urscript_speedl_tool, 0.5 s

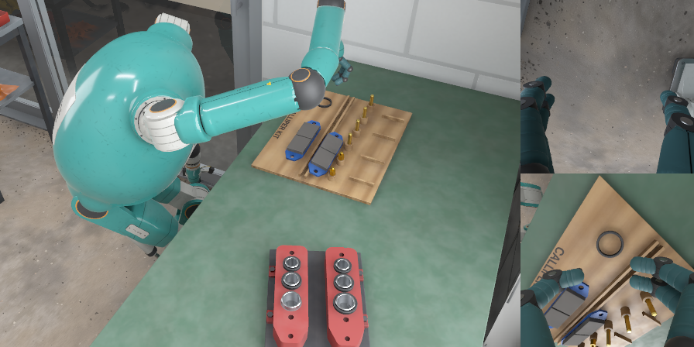R 181 880 1323, 1 100 0, 96 -1 28, 49, tips 0 -34 130, 12 32 131, -12 33 131. L -270 1595 1611, 0 100 0, 7 0 -100, 126, tips 0 75 145, 12 -74 147, -12 -74 147. Base. Camera 1812, 0 68 73, 100 0 0

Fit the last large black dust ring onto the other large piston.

speedl(in_tool([0.018, 0.009, 0.013, 0.00, 0.00, 0.00]), a=5) # right
rq_move(154) # right
set_thumb([0.000, 0.000, 0.000]) # right
set_index([0.000, 0.000, 0.000]) # right
set_middle([0.000, 0.000, 0.000]) # right
speedl(in_tool([0.000, 0.000, 0.000, 0.00, 0.00, 0.00]), a=5) # left
rq_move(0) # left
set_thumb([0.000, 0.000, 0.000]) # left
set_index([0.000, 0.000, 0.000]) # left
set_middle([0.000, 0.000, 0.000]) # left
set_base([0.000, 0.000, 0.000])
